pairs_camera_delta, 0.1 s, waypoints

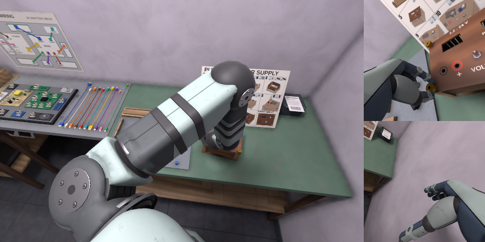R 520 276 55, 0 62 79, 69 -57 45, 81, tips 13 -10 103, 18 89 104, 3 90 105, -11 90 102. L 103 93 776, -1 61 79, 24 77 -59, 2, tips 7 -28 105, 22 -47 106, 6 -37 59, -8 -35 52. Base. Head 43 52. Camera 763, 0 -62 -79

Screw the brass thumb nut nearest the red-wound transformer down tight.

R: position x=-1 y=+0 z=+0 rotation rx=+0.0 ry=+0.1 rz=-0.1 | L: position x=-1 y=+0 z=+0 rotation rx=+0.6 ry=+0.1 rz=+0.6 grip=-2 thumb thumb_x=-4 thumb_y=-2 thumb_z=+0 index index_x=+2 index_y=+1 index_z=+0 middle middle_x=+0 middle_y=+0 middle_z=-1 ring ring_x=+0 ring_y=+0 ring_z=+0 | base forward=+0 left=+0 turn_left=+0.0 | head pan=-0.6 tilt=+0.0
